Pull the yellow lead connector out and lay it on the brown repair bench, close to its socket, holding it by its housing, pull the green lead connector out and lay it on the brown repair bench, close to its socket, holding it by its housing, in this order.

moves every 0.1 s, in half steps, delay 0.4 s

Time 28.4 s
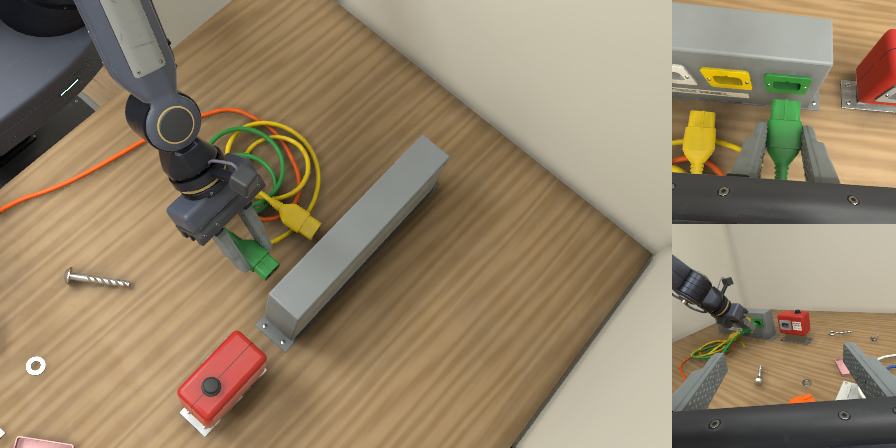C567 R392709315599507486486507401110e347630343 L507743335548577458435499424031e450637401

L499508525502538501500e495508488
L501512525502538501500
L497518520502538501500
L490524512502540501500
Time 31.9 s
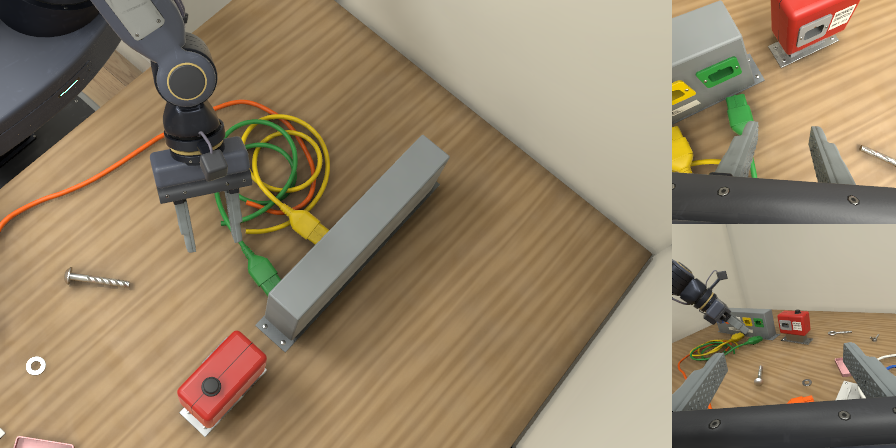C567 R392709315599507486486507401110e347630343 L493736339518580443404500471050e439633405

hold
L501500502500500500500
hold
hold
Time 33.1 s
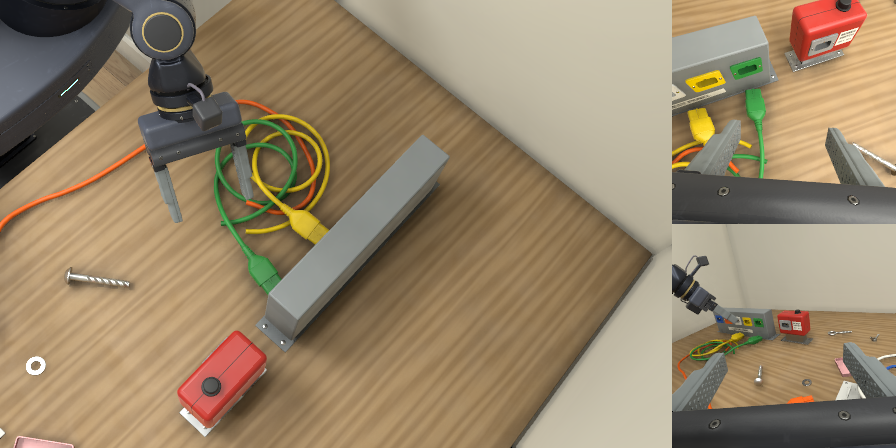C567 R392709315599507486486507401110e347630343 L493726345525578442408500461080e433628415

hold
hold
hold
hold
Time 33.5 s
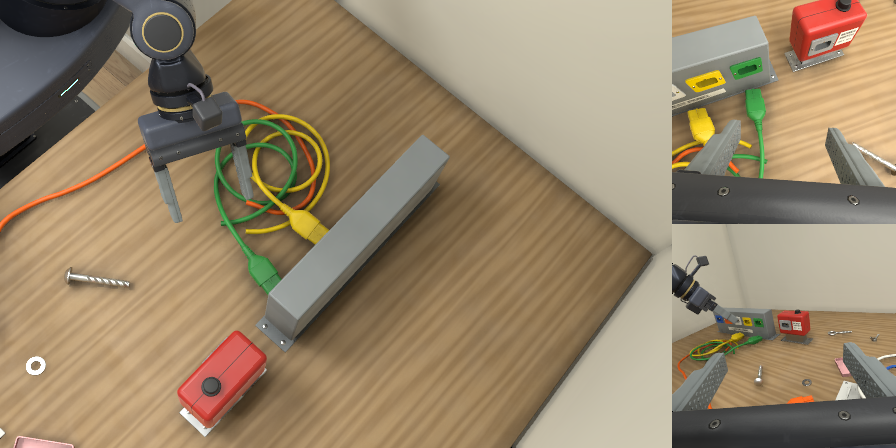C567 R392709315599507486486507401110e347630343 L493726345525578442408500461080e433628415

done
